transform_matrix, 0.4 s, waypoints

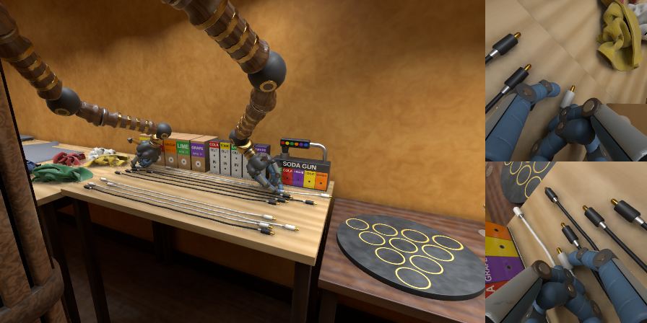R 722 -355 18, 0 -68 -73, 1 73 -68, 0, tips 0 22 144, 17 0 179, 0 -23 108, -17 0 179. L 722 446 18, -1 68 -73, 1 73 68, 0, tips 0 -20 146, 29 2 183, 0 23 111, -17 0 179. Base. Camera -224 -607 429, 87 39 -29, 41 -91 1
right matrix: -1.000 0.008 0.000 0.722 0.006 0.734 -0.679 -0.355 -0.005 -0.679 -0.734 0.018; gripper: 0.000; thumb: 0.000 0.022 0.144; index: 0.017 0.000 0.179; middle: 0.000 -0.023 0.108; ring: -0.017 0.000 0.179
left matrix: -1.000 0.009 -0.007 0.722 0.002 0.731 0.682 0.446 0.012 0.682 -0.731 0.018; gripper: 0.000; thumb: 0.000 -0.020 0.146; index: 0.029 0.002 0.183; middle: 0.000 0.023 0.111; ring: -0.017 0.000 0.179
base: 0.000 0.000 0.000

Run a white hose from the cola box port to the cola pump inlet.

right matrix: -1.000 0.007 -0.001 0.721 0.006 0.733 -0.681 -0.360 -0.004 -0.681 -0.733 0.018; thumb: 0.000 0.032 0.129; index: 0.018 0.000 0.179; middle: 0.000 -0.025 0.113; ring: -0.018 0.000 0.179
left matrix: -1.000 0.007 -0.003 0.721 0.003 0.730 0.684 0.453 0.007 0.684 -0.730 0.017; thumb: 0.000 -0.032 0.128; index: 0.022 0.010 0.182; middle: 0.000 0.026 0.113; ring: -0.018 0.000 0.179
base: 0.000 0.000 0.001
